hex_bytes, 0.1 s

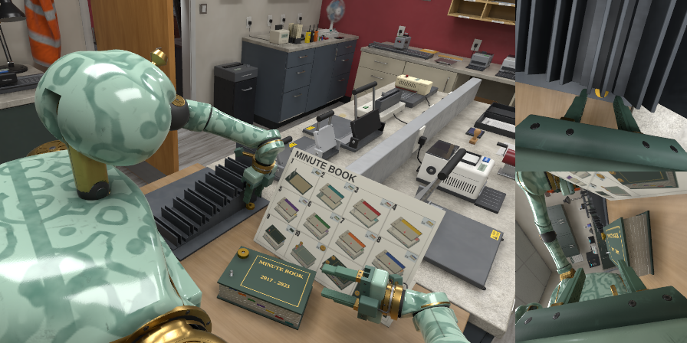R 206 596 550, -88 16 46, 15 99 -7, 60. L 38 651 943, -16 98 13, 64 0 77, 46. Base. Camera 715, 4 51 86, 100 -8 0

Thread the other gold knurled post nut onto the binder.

80080080080080080074E8017FC801800800800947800800800
